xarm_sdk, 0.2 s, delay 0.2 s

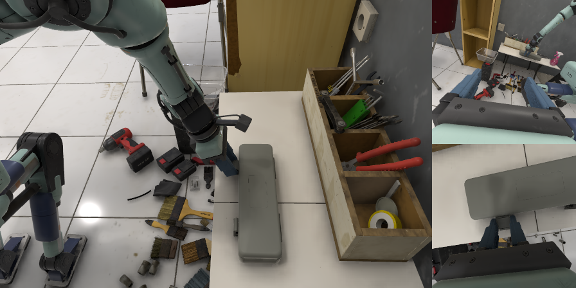R 91 -624 382, 0 -38 -93, -100 1 -1, 27. L 362 98 546, 1 -98 -20, -100 -3 9, 94. Camera -335 -639 933, 66 7 -74, 4 -100 -6
right.set_servo_cartesian([90.9, -624.1, 381.5, -179.6, -22.3, -90.7])
right.set_gripper_position(246)
left.set_servo_cartesian([361.8, 98.2, 546.4, 155.2, -77.4, -64.2])
left.set_gripper_position(850)

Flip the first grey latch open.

right.set_servo_cartesian([90.8, -623.6, 380.0, -180.0, -22.1, -90.6])
right.set_gripper_position(344)
